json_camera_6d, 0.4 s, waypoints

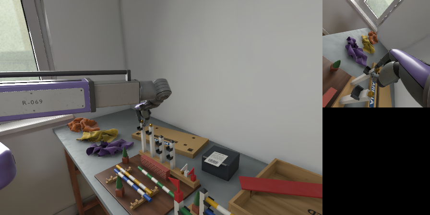R -86 73 882, 1 88 48, -69 -35 64, 0, tips 15 38 120, 16 63 122, 6 34 83, -8 30 75, -17 31 67. Base. Camera 512, -4 -95 -30
{"arm": {"position": [-0.086, 0.073, 0.882], "rotation": [-0.727, 0.334, -0.600, -0.687, -0.345, 0.639], "gripper": 0.000, "thumb": [0.015, 0.038, 0.120], "index": [0.016, 0.063, 0.122], "middle": [0.006, 0.034, 0.083], "ring": [-0.008, 0.030, 0.075], "little": [-0.017, 0.031, 0.067]}, "base": [0.000, 0.000, 0.000]}

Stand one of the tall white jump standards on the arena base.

{"arm": {"position": [-0.088, 0.037, 0.870], "rotation": [-0.726, 0.334, -0.600, -0.687, -0.345, 0.639], "gripper": 0.000, "thumb": [0.017, 0.050, 0.115], "index": [0.017, 0.051, 0.119], "middle": [0.007, 0.032, 0.076], "ring": [-0.008, 0.028, 0.068], "little": [-0.016, 0.030, 0.060]}, "base": [0.000, 0.000, 0.000]}
